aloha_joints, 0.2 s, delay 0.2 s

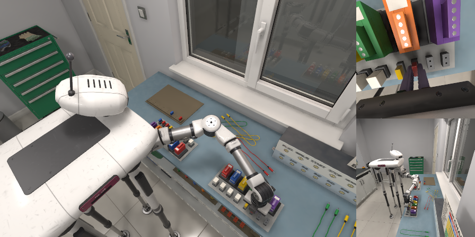R joints 32 98 105 82 80 76 -112, 423 -558 41, 0 0 -100, -1 -100 0, 11. Torso joints 597. Base. Camera 6 -587 1127, 43 51 -75, 67 -73 -10
[0.563, 1.706, 1.839, 1.437, 1.395, 1.325, -1.949, 0.10, 0.597, 0.000, 0.000, 0.000]

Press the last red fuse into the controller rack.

[0.563, 1.706, 1.838, 1.436, 1.390, 1.330, -1.946, 0.23, 0.597, 0.000, 0.000, 0.000]
